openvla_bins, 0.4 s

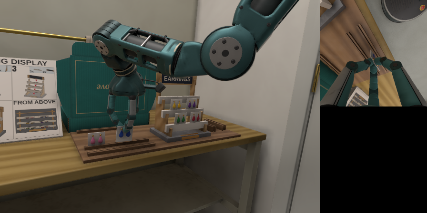R -101 55 593, -10 97 24, -50 16 -85, 1, tips 0 -8 153, 9 5 153, -7 4 152. Base. Camera 254, 6 -98 -19

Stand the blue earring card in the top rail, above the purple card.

167 85 144 132 127 128 0 128 128 128 128 128 128 128 128 128 128 128 128
